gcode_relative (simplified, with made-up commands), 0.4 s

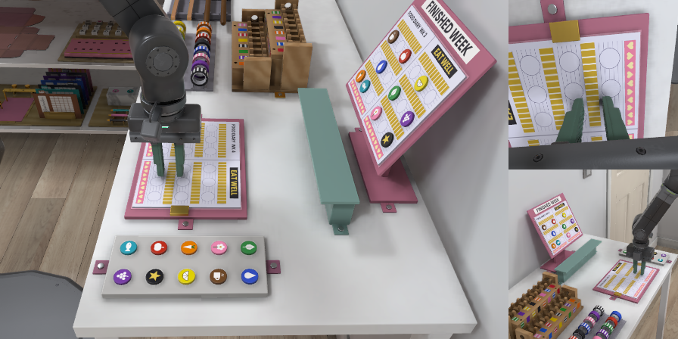R 473 -11 30, 0 0 -100, -99 14 0, 22. Camera 482 -629 564, 17 73 -66, 98 -18 5

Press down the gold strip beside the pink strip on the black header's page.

G91 G1 X15.5 Y14.2 Z1.1 A0.0 B-1.0 C0.0 S22.0
